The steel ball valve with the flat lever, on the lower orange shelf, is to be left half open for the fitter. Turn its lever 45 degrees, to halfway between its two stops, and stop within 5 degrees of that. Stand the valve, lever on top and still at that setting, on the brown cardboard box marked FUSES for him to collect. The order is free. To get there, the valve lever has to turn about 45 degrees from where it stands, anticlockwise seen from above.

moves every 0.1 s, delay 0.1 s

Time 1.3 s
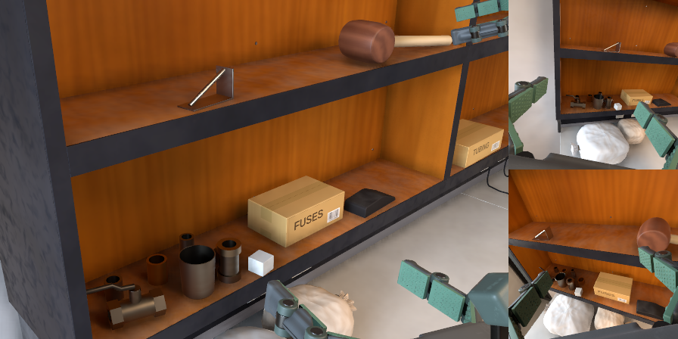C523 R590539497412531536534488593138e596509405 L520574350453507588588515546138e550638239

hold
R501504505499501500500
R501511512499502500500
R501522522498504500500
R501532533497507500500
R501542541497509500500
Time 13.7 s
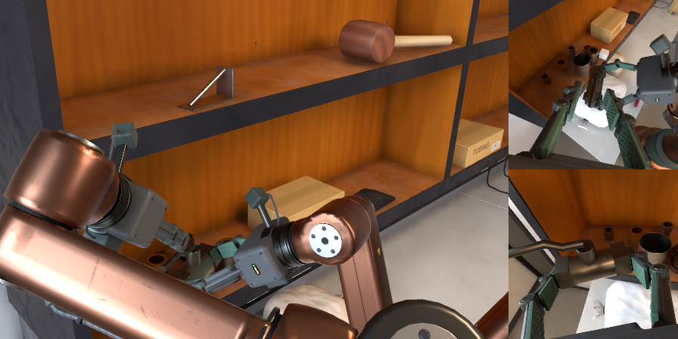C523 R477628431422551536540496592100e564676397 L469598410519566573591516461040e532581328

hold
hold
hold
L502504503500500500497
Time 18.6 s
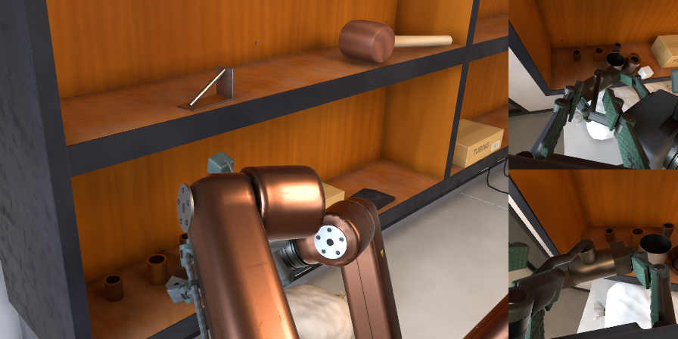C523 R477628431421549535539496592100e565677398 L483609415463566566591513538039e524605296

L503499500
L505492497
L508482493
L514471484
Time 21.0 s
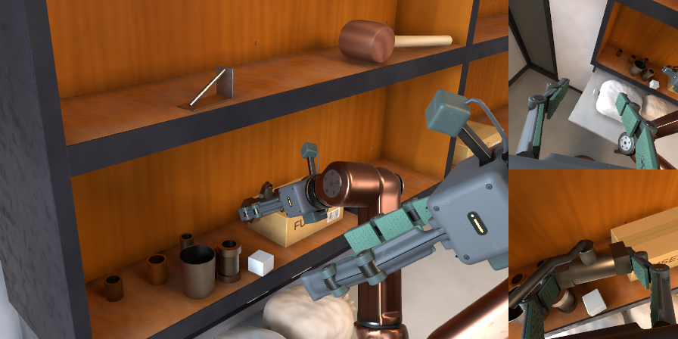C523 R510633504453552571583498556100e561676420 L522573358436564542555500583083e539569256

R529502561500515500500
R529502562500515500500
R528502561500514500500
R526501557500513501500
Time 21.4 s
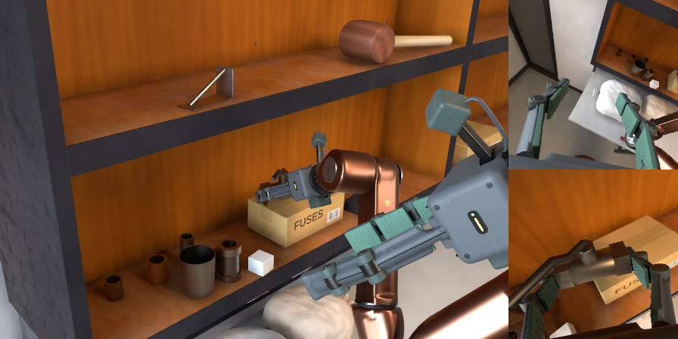C523 R519635524465553578591499542100e561675430 L522573358436564542555500583083e539569256

R523501549500511501500
R518500537500509501500
R513499526500506500500
R508498514500504500500
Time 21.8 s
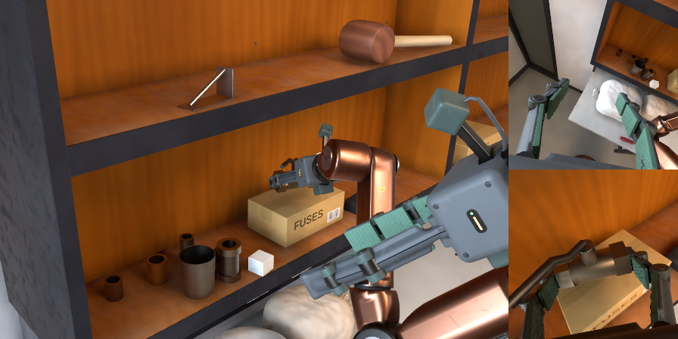C523 R526636540475553581595500530100e561673438 L522573358436564542555500583083e539569256

hold
hold
hold
hold
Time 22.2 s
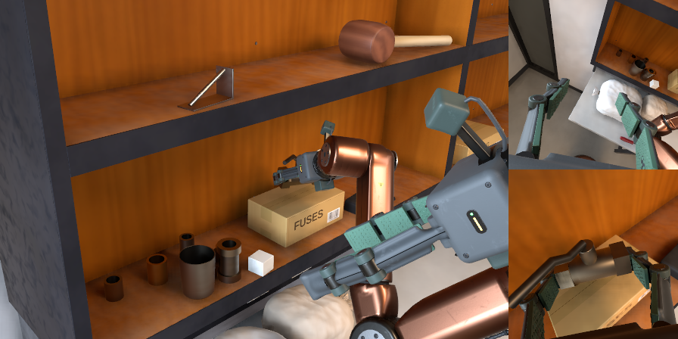C523 R528636543477553581596499528100e561672439 L522573358436564542555500583083e539569256

R500498499
hold
L501500499
L501501498
hold
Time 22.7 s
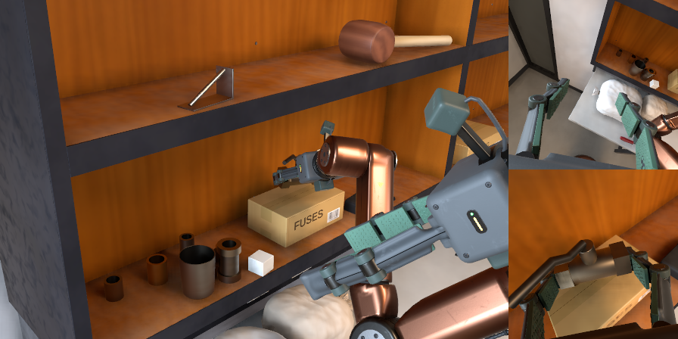C523 R528636543477553581596499528100e560672439 L522573358436564542555500583083e539569256

hold
hold
hold
R501502500
R500506501
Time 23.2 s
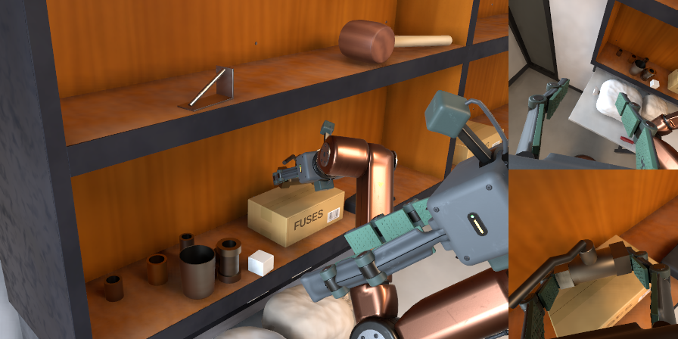C523 R528636543477553581596499528100e561672439 L522573357436564542555500583083e539569256

R499512502501500500500
R499514503
R499515503
R500513502
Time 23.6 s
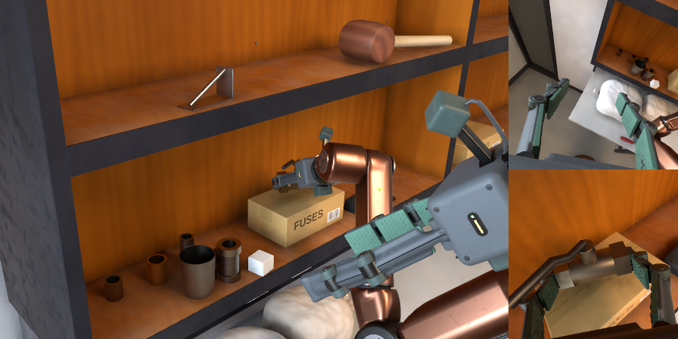C523 R527641544477553582596499528100e563675438 L522573357436564542555500583083e539569256

R501510500
R501506499
hold
hold
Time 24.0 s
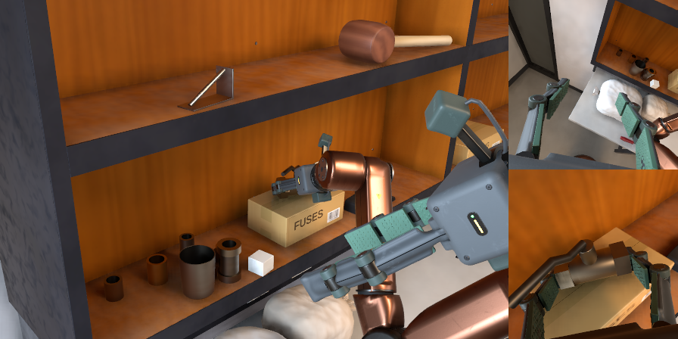C523 R527643545477552582596500528100e564676437 L522573357436564542555500583083e539569256

hold
R500498499500500500500
hold
hold
hold
L500499499
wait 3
R501498499500500500538
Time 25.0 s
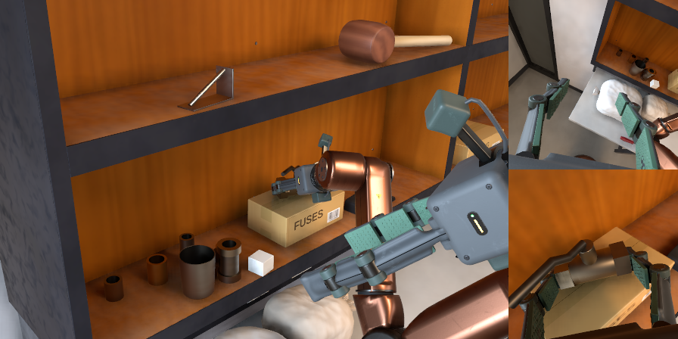C523 R527643545477553582596500528100e564676437 L522573357436564542555500583083e539569256

R501499499
hold
hold
hold
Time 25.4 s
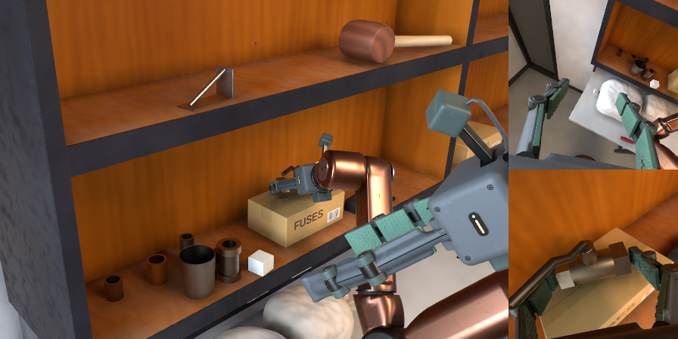C523 R527643544477552582596500528124e564676437 L522573357436564542555500583083e539569256

hold
hold
R500500500
hold
R501499497
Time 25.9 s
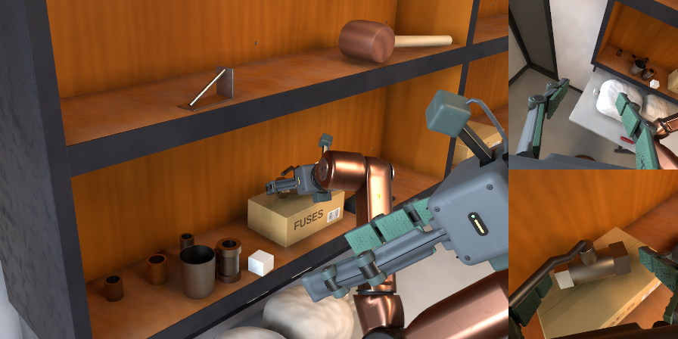C523 R527643545477553582596500528138e564676437 L522573357436564542555500583083e539569256

R503498491500500499500
R506494481
R508490470
R509485460499501500500
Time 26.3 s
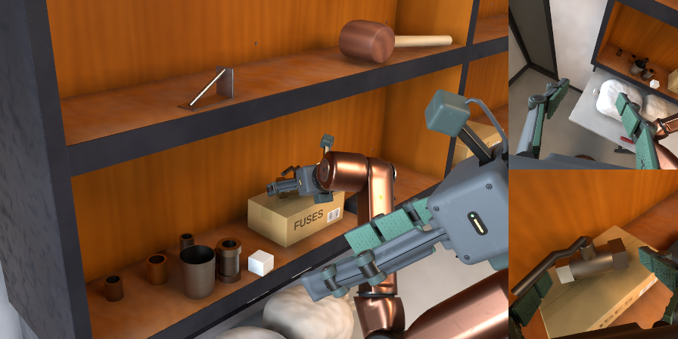C523 R529642540477553582596499528138e564677434 L522573357436564542555500583083e539569256

R508482452498503500500
R507480448496507500500
R504479445494511499500
R501480446493514499500
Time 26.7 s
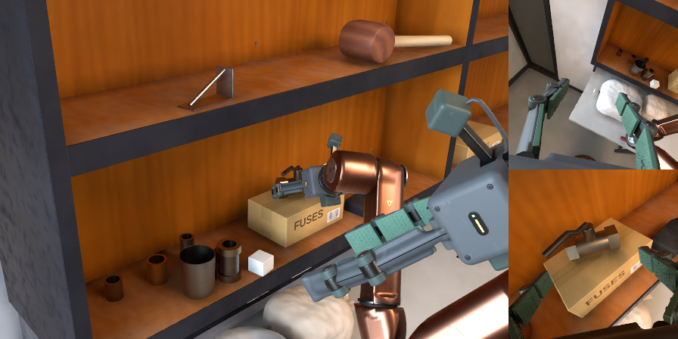C523 R530636524481555581597500523138e560674424 L522573357436564542555500583083e539569256

R500481451493514499500
R499484460494512499500e477474465
R500487470495509499500e480476467
R500491481497506499500e485481474
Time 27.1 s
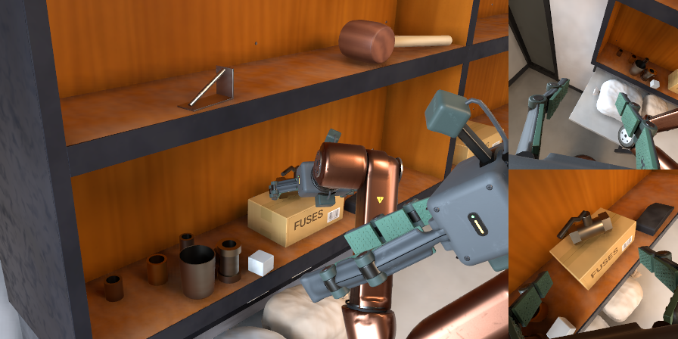C523 R530631510492560579600500509138e552667413 L522573357436564542555500583083e539569256

R500495490
hold
hold
hold
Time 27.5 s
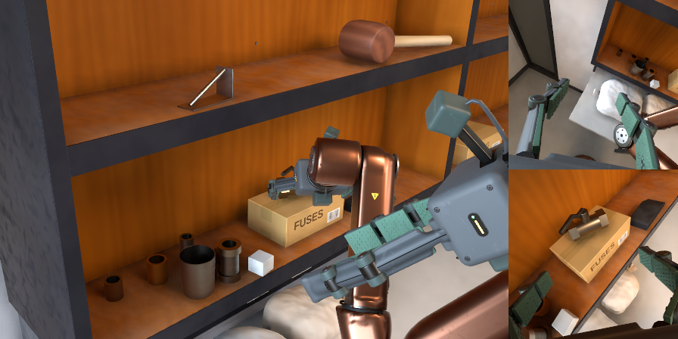C523 R530630508495561579600500507138e550664410 L522573357436564542555500583083e539569256

hold
hold
R500500499
R499501500
hold
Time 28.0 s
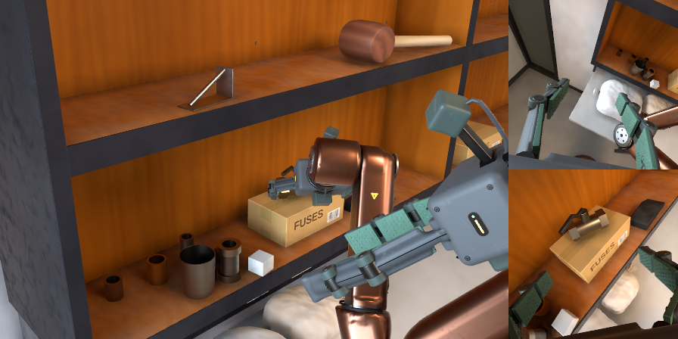C523 R530630508495561579600500507138e550664410 L522573357436564542555500583083e539569256

hold
hold
hold
hold
